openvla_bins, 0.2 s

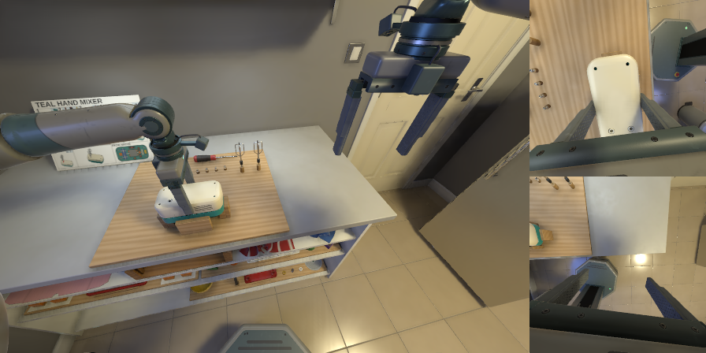R 225 -61 374, 0 73 69, 100 0 0, 128. L -231 64 549, 0 73 69, 20 67 -71, 93. Base. Camera 1407, 0 -73 -69

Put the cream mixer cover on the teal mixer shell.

128 128 128 128 128 128 255 128 129 129 128 128 128 166 128 128 128
